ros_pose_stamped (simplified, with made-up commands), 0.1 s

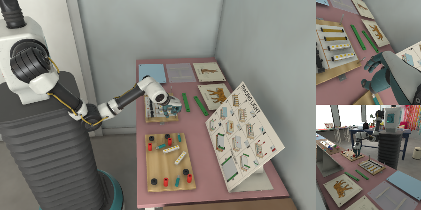R 554 -187 91, 3 1 -100, 96 30 3, 26, tips 15 26 124, 24 67 126, 6 68 125, -10 40 66, -21 39 59. Base. Camera 105 -1029 906, 32 71 -62, 91 -41 1
pose: {position: {x: 0.5539, y: -0.1873, z: 0.0905}, orientation: {x: 0.593, y: 0.805, z: 0.010, w: 0.008}}
gripper: {position: 0.0260}
thumb: {thumb_x: 0.0151, thumb_y: 0.0262, thumb_z: 0.1240}
index: {index_x: 0.0240, index_y: 0.0669, index_z: 0.1256}
middle: {middle_x: 0.0058, middle_y: 0.0675, middle_z: 0.1251}
ring: {ring_x: -0.0097, ring_y: 0.0402, ring_z: 0.0661}
little: {little_x: -0.0215, little_y: 0.0394, little_z: 0.0594}
base: {forward: 0.0000, left: 0.0000, turn_left: 0.000}

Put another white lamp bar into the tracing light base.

pose: {position: {x: 0.5458, y: -0.2109, z: 0.0898}, orientation: {x: 0.665, y: 0.747, z: 0.009, w: 0.013}}
gripper: {position: 0.0267}
thumb: {thumb_x: 0.0143, thumb_y: 0.0255, thumb_z: 0.1243}
index: {index_x: 0.0240, index_y: 0.0668, index_z: 0.1257}
middle: {middle_x: 0.0058, middle_y: 0.0674, middle_z: 0.1254}
ring: {ring_x: -0.0098, ring_y: 0.0403, ring_z: 0.0657}
little: {little_x: -0.0208, little_y: 0.0392, little_z: 0.0586}
